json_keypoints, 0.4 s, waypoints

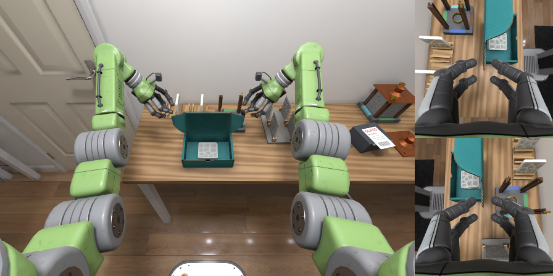R 668 -167 1038, -1 56 -83, 100 1 0, 26, tips 18 -21 146, 18 21 147, -18 21 146, -18 -21 147. L 665 161 1037, 0 -56 -83, -100 0 0, 25, tips 18 21 147, 18 -21 146, -18 -21 147, -18 21 147. Base. Head 0 52. Camera 111 0 1553, 62 0 -78, 0 -100 0
{"right": {"points": [668.4, -235.0, 1137.3, 644.4, -167.7, 1038.2, 690.8, -167.3, 1038.1], "thumb": [18.5, -21.0, 146.2], "index": [18.4, 21.4, 146.9], "middle": [-18.4, 21.3, 146.2], "ring": [-18.4, -20.7, 146.7]}, "left": {"points": [664.5, 228.3, 1136.7, 641.9, 161.5, 1037.1, 687.2, 161.4, 1037.1], "thumb": [18.4, 20.7, 146.9], "index": [18.4, -20.5, 146.3], "middle": [-18.4, -21.3, 147.0], "ring": [-18.4, 20.8, 146.6]}, "base": [0.0, 0.0, 0.000], "head": [0.001, 0.899]}

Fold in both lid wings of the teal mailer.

{"right": {"points": [666.0, -214.3, 1108.2, 651.1, -147.5, 1008.5, 680.7, -147.3, 1008.6], "thumb": [18.5, -12.1, 147.0], "index": [18.4, 11.6, 147.0], "middle": [-18.4, 13.0, 147.1], "ring": [-18.4, -12.6, 146.8]}, "left": {"points": [663.1, 208.7, 1107.7, 648.4, 141.9, 1008.0, 678.4, 142.0, 1008.1], "thumb": [18.4, 10.2, 146.9], "index": [18.4, -14.1, 146.4], "middle": [-18.4, -11.5, 147.1], "ring": [-18.4, 12.7, 146.7]}, "base": [0.5, 0.0, 0.000], "head": [-0.010, 0.902]}
